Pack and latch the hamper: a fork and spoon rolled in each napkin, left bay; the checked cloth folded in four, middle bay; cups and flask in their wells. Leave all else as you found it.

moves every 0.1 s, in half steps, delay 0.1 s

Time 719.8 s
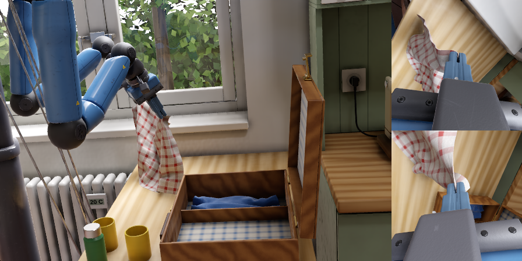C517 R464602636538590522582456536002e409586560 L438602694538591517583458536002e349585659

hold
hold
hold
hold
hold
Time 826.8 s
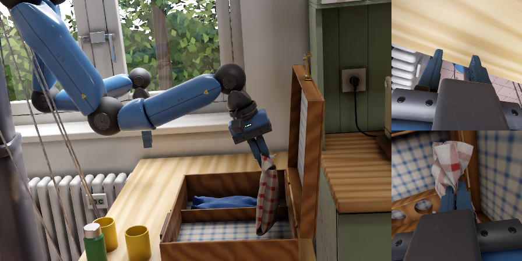C517 R533616543531595497595469491006e438577553 L445635667501600500507500400044e365585663

R515512511494480499500
R509518509494482499500
R500522506496488498500
R490522503498494500500
R482520501
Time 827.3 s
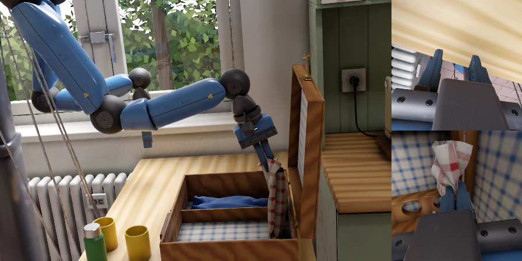C517 R536620545532595497594468507006e438577554 L445635667501600500507500400044e365585663

R478518502
R476518502
R476520502
R478520502
R480520502
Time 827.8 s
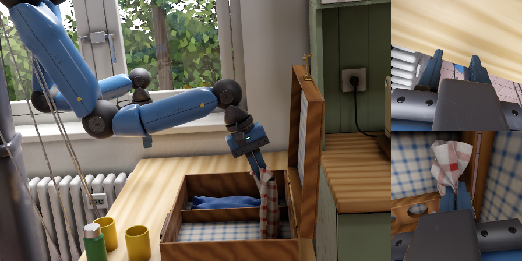C517 R531626546532595497595468508006e433580554 L445635667501600500507500400044e365585663

R480520502500502500500
R480522500502504500500
R480520500
R478522500500504500500
R478520500500504500500
